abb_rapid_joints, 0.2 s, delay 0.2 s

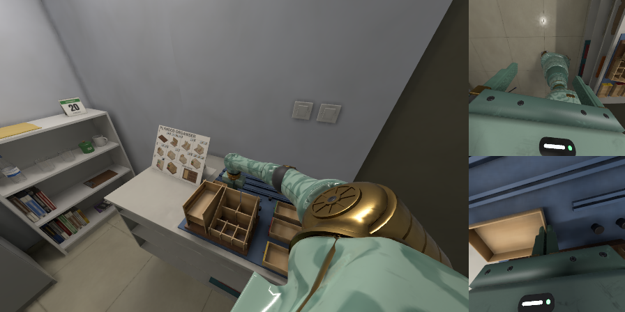R joints 43 49 -41 50 88 -91 -86, 468 -536 39, 0 -1 -100, -97 -25 0, 2. L joints 139 45 -114 107 158 -111 91, 403 219 461, 0 0 -100, 0 -100 0, 110. Torso joints 425. Base. Head -51 33. Camera 95 -70 663, 52 -66 -54, -78 -62 0
T_ROB_R: MoveAbsJ [43.2,49.0,-40.7,50.4,88.1,-90.6,-86.3], vmax, fine, tool0;
T_ROB_R: g_MoveTo 2.1;
T_ROB_L: MoveAbsJ [139.2,44.6,-114.4,106.8,158.5,-110.8,91.4], vmax, fine, tool0;
T_ROB_L: g_MoveTo 110.0;
Set_torso [424.9];
Set_base [0.0,0.0,0.0];
Set_head [-51.4,32.9];

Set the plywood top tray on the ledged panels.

T_ROB_R: MoveAbsJ [46.5,54.2,-40.3,61.2,95.1,-103.6,-62.3], vmax, fine, tool0;
T_ROB_R: g_MoveTo 0.2;
